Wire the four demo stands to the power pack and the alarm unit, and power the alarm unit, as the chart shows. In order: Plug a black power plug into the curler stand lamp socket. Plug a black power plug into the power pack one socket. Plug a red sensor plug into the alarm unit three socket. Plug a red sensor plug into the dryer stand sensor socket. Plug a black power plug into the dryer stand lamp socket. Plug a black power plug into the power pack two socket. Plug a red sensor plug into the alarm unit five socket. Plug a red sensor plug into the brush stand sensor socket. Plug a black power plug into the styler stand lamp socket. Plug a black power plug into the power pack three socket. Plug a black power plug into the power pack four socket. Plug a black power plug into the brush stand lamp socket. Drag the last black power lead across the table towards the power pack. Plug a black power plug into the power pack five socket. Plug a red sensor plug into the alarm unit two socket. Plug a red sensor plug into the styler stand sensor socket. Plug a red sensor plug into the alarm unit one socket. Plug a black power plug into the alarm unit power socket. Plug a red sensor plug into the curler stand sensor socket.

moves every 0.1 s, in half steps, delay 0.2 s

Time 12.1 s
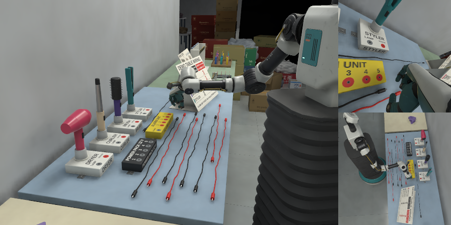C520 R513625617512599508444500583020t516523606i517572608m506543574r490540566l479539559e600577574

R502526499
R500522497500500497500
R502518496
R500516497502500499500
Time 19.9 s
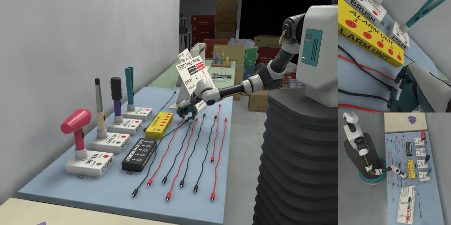C520 R525637611509598516413500550010t517530607i517565608m506543574r490540566l479539560e622574583

R498492497530494483500
R498500497532494483500
R499506498532494483500
R499512496528494484500
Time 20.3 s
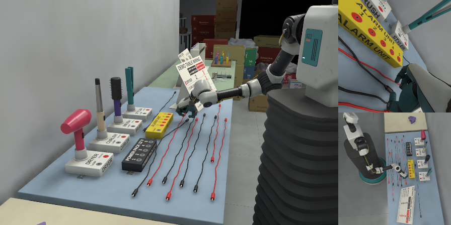C520 R525635612518591536412499547013t517527607i517567608m506543574r490540566l479539560e618580575

R499514496522496489500
R499510496
hold
R500498500502500499500
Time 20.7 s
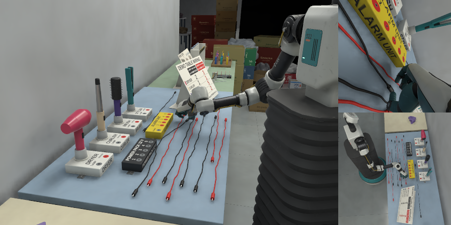C520 R525637612524583550410500544013t517527607i517567608m506543574r490540566l479539560e615585568

hold
R500496497500500500500
R500500497
R502510499
R503514498
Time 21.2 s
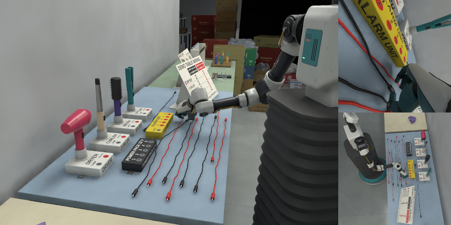C520 R525638612525583550410500544013t517527607i517567608m506543574r490540566l479539560e614585566

R503512498
R502508499
hold
R502502499500502500500
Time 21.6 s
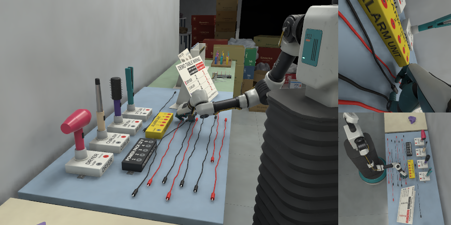C520 R526640612525583550410500544013t517527607i517567608m506543574r490540566l479539560e614586565

Rt500505500i500495500
hold
Ri501495500
Ri501495500
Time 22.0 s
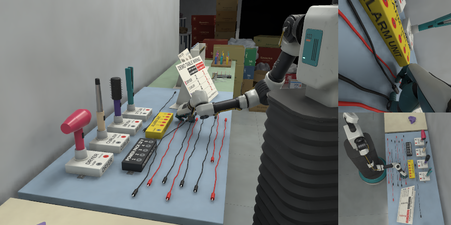C520 R526641612525583550411500545013t517527606i517566608m506543574r490540566l479539560e614586565

Ri501495500
Rt500502500i500495500
Rt500503500i500495500
Rt500503500i500495500
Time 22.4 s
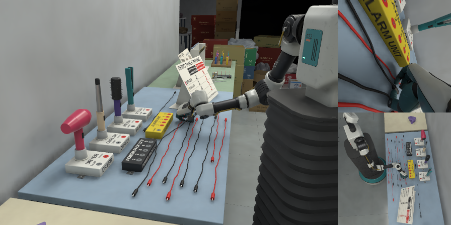C520 R525641612525583550411499545005t517532607i518560608m506543574r490540566l479539560e613586565

Rt501503500i501495500
Rt500501499i500498499
Rt501504498i501495498m500500498r500500498l500500498
Rt501507496i501493496m500500497r500500497l500500497
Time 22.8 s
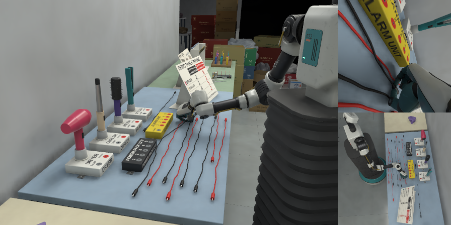C520 R525641612525583550411499545002t517534607i518558608m506543574r490540566l479539560e613586565

Rm500500497l501500497
Rm500500497r500500497l501501497
Rm500500497r500500497
Rm500500497l500500498
